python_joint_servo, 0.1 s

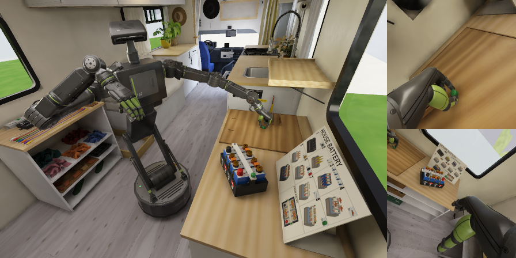R joints 86 63 -46 129 -92 95 -139, 381 -210 382, 0 -1 -100, 92 39 0, 96, tips 15 -12 123, 21 106 124, 4 106 125, -13 107 122, -28 104 102. L joints 57 54 -69 41 75 -36 11, 582 582 24, 0 0 -100, -93 -38 0, 5, tips 15 -31 124, 16 -58 126, 7 -44 70, -10 -40 62, -21 -39 56. Torso joints 457. Base. Camera 1065 -418 726, -65 51 -56, 65 76 -7
right.servo_j([1.500, 1.091, -0.806, 2.253, -1.598, 1.664, -2.427])
right.gripper.move(0.096)
right.move_thumb(0.015, -0.012, 0.123)
right.move_index(0.021, 0.106, 0.124)
right.move_middle(0.004, 0.106, 0.125)
right.move_ring(-0.013, 0.107, 0.122)
right.move_little(-0.028, 0.104, 0.102)
left.servo_j([1.001, 0.944, -1.199, 0.720, 1.307, -0.621, 0.200])
left.gripper.move(0.005)
left.move_thumb(0.015, -0.031, 0.124)
left.move_index(0.016, -0.058, 0.126)
left.move_middle(0.007, -0.044, 0.070)
left.move_ring(-0.010, -0.040, 0.062)
left.move_little(-0.021, -0.039, 0.056)
torso.move(0.457)
base.move(0.000, 0.000, 0.000)

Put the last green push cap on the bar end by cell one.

left.gripper.move(0.000)
left.move_thumb(0.017, -0.046, 0.120)
left.move_index(0.018, -0.044, 0.121)
left.move_middle(0.007, -0.044, 0.067)
left.move_ring(-0.010, -0.040, 0.060)
left.move_little(-0.021, -0.040, 0.054)
